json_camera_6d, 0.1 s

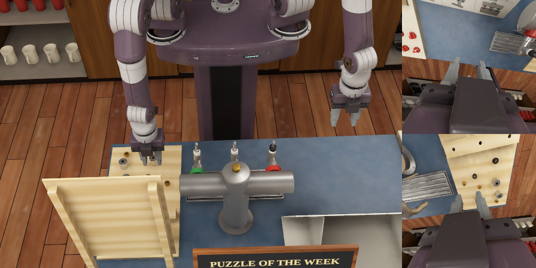R -149 79 1446, 6 63 78, -100 4 4, 33. L 398 -39 1326, 5 64 77, -100 2 5, 44. Base. Camera 1326, -5 -64 -76
{"right": {"position": [-0.149, 0.079, 1.446], "rotation": [0.006, 0.778, -0.629, -0.998, 0.043, 0.043], "gripper": 0.033}, "left": {"position": [0.398, -0.039, 1.326], "rotation": [-0.011, 0.770, -0.639, -0.999, 0.025, 0.047], "gripper": 0.044}, "base": [0.000, 0.000, 0.000]}

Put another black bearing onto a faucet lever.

{"right": {"position": [-0.159, 0.113, 1.489], "rotation": [0.006, 0.772, -0.636, -0.998, 0.040, 0.038], "gripper": 0.033}, "left": {"position": [0.398, -0.039, 1.326], "rotation": [-0.011, 0.770, -0.638, -0.999, 0.025, 0.047], "gripper": 0.044}, "base": [0.000, 0.000, 0.000]}
